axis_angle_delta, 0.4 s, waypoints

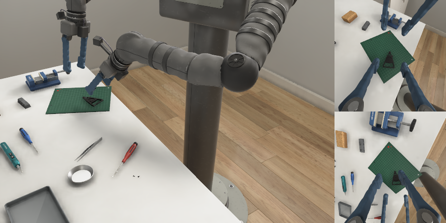R 340 -362 879, 18 -7 -98, -98 -2 -18, 50. L 343 -247 836, -4 -67 -74, -100 5 0, 67. Camera 1062 500 1385, -70 -45 -55, -54 84 1

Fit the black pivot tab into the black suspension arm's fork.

done
